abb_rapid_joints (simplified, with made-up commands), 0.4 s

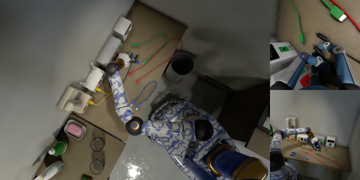R joints -53 90 -83 78 -127 -60 61, 643 -9 19, 18 -62 -76, -21 74 -64, 29, tips 0 29 102, 18 9 146, -18 9 146. Torso joints 530. Base. Camera 332 203 1360, 9 -7 -99, -64 -77 -1
MoveAbsJ [-53.0,89.6,-82.9,77.7,-126.5,-59.6,61.1], v10, fine, tool0;
g_MoveTo 29.5;
Set_thumb [0.0,28.7,102.0];
Set_index [17.9,8.9,146.2];
Set_middle [-17.5,8.6,146.4];
Set_torso [529.9];
Set_base [0.0,0.0,0.0];

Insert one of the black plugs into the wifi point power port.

MoveAbsJ [-52.9,89.8,-82.8,77.6,-126.5,-59.6,61.2], v10, fine, tool0;
g_MoveTo 5.1;
Set_thumb [0.0,28.1,101.5];
Set_index [5.2,6.8,144.4];
Set_middle [-1.7,6.4,143.5];
Set_base [0.1,0.0,0.0];
